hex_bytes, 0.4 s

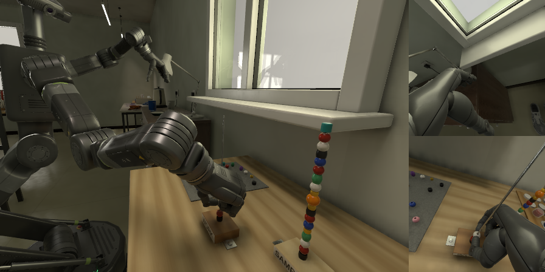R 42 257 363, -4 94 33, 99 1 10, 3, tips 18 33 106, 18 58 108, 6 44 66, -10 42 59, -21 41 53. L -248 -47 1020, 0 100 0, -74 0 -67, 96, tips 15 12 123, 21 -106 124, 4 -106 125, -13 -107 122, -28 -104 102. Camera 315, 0 25 97, 100 -2 0

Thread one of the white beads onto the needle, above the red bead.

7E97F784E800800800FFF800800800800800800800800800800800800800800800800800800800800800000800800800800800800800800800800800800800800800
